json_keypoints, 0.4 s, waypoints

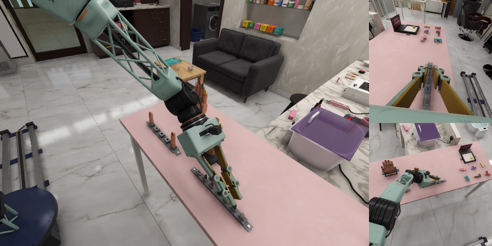R 855 -798 892, -1 -79 -61, -100 0 1, 18. Camera 571 -895 1395, 49 58 -65, 79 -62 3
{"arm": {"points": [856.0, -702.9, 965.2, 873.9, -798.2, 892.0, 836.2, -798.0, 892.3]}}

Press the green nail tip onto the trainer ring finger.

{"arm": {"points": [855.4, -718.5, 952.7, 874.5, -814.1, 880.3, 836.8, -814.2, 880.3]}}
